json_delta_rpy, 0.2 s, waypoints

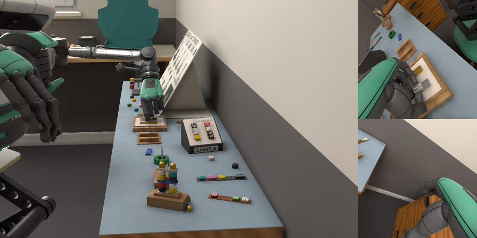R 373 -357 1056, 0 0 -100, 100 0 0, 96, tips 15 -12 123, 21 106 124, 4 106 125, -13 107 122, -28 104 102. L 361 459 815, 8 1 -100, -19 98 0, 9, tips 18 -30 106, 18 -64 108, 6 -43 74, -10 -41 65, -21 -40 59. Base. Camera 705 -895 1249, -17 94 -30, 98 18 0

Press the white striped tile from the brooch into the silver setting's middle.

{"right": {"position": {"x": 0.2, "y": 0.0, "z": -0.3}}, "left": {"position": {"x": -0.2, "y": 1.0, "z": 8.6}, "rotation": {"roll": -0.7, "pitch": 3.9, "yaw": 0.0}, "grip": 0.05, "thumb": {"thumb_x": 0.0, "thumb_y": -5.0, "thumb_z": 0.0}, "index": {"index_x": 0.0, "index_y": 5.0, "index_z": 0.0}, "middle": {"middle_x": 0.0, "middle_y": -0.1, "middle_z": -0.4}, "ring": {"ring_x": 0.0, "ring_y": 0.4, "ring_z": 0.2}, "little": {"little_x": 0.0, "little_y": 1.0, "little_z": 1.0}}}
